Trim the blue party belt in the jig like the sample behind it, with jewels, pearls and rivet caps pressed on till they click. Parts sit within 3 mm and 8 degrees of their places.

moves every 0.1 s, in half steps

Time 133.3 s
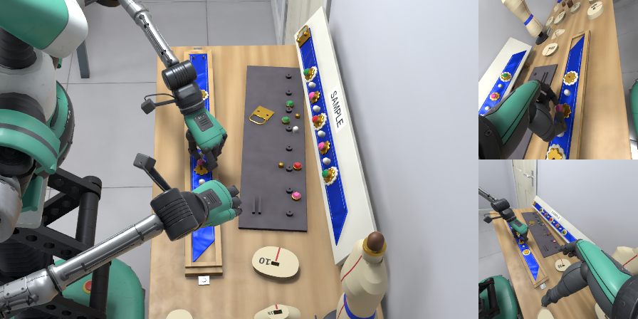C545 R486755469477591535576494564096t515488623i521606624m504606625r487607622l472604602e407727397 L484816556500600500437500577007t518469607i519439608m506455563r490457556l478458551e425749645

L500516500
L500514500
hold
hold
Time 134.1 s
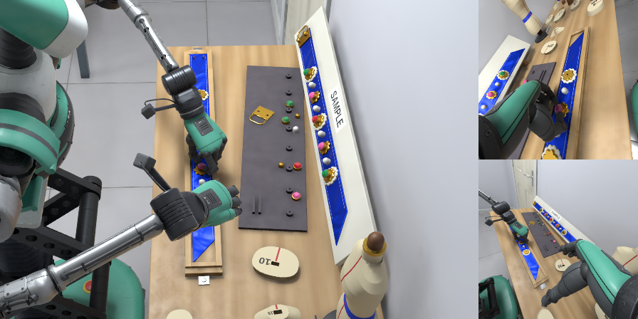C545 R486755469477591535576494564096t515488623i521606624m504606625r487607622l472604602e407727397 L484819556500600500437500577007t518469607i518439608m506455564r490458557l478458551e425750645

L500514500t503473483i506526481l501500500
L499520502m500500499r500499499l500500499
L499528502
L499530502t503473482
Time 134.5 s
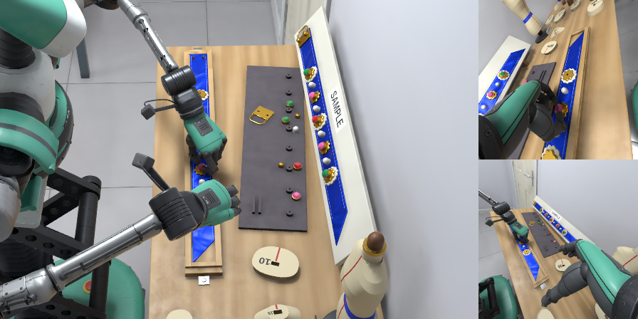C545 R486755469478591535576494564096t515488623i521606624m504606625r487607622l472604602e407726397 L484819556501600500437501577007t518469606i518438608m506455563r490457556l478458551e425750645

L501532502
hold
hold
L500522500
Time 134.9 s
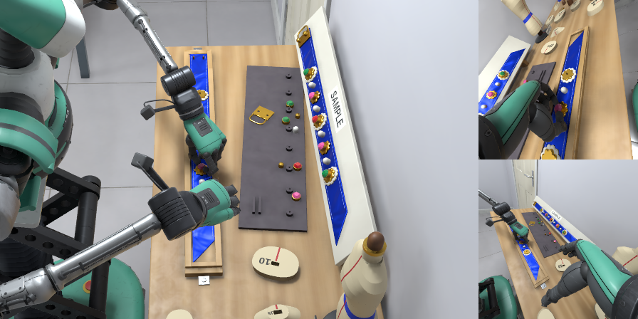C545 R485755469478591535576494564096t515488623i521606624m504606625r487607622l472604602e407726397 L484820556501600500437501577007t518469605i518438607m506455563r490457556l478459551e425751645

L500512500
L500506500
L500500500
hold
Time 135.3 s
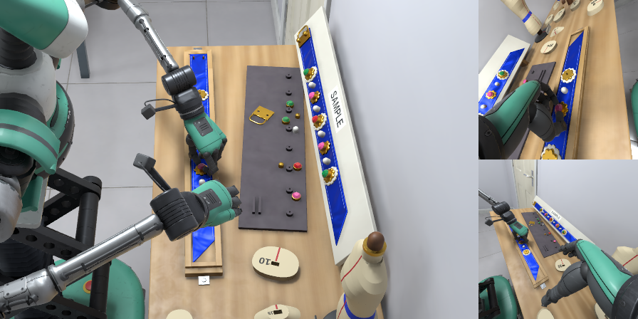C545 R486755469477591535576494564096t515488623i521606624m504606625r487607622l472604602e407727397 L484819556500600500437500577006t518468607i518438608m506455563r490457556l478459551e425750645

hold
Lt502479488i504522487
Lt501492496i502508496
L500502500t500501500i500499500
Lt500502500
Lt500502500i499497500
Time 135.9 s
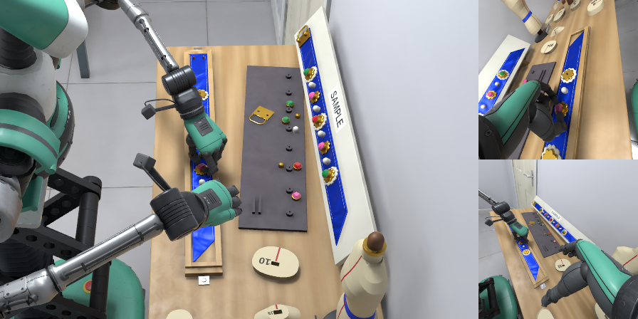C545 R486755469477591535576494564096t515488623i521606624m504606625r487607622l472604602e407727397 L484819556500600500437500577008t518470607i518437608m506455563r490457556l478459551e425750645

Lt500503500i499497500
Lt499506501i499494500m500500502r500501501l500501501
Lt499504500i499496500m500501506r500500503l501502503
Li500498499r500501504l501502505
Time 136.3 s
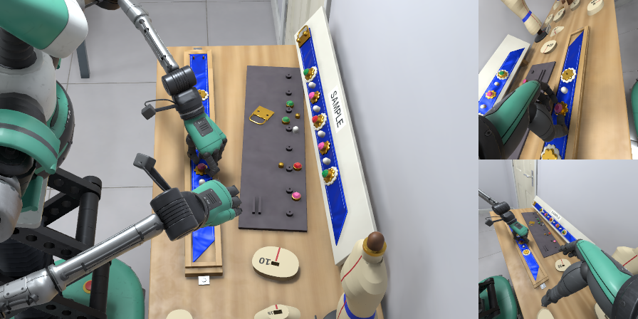C545 R486755469477591535576494564096t515488623i521606624m504606625r487607622l472604602e407727397 L484819556500600500437500577016t517475607i517432608m506456567r490457558l479460553e425750645

Lt500499499m500500506r500503504l500501503
Lm500500506r500502505l500500502
Lr499500504l500500502
Lr500500504
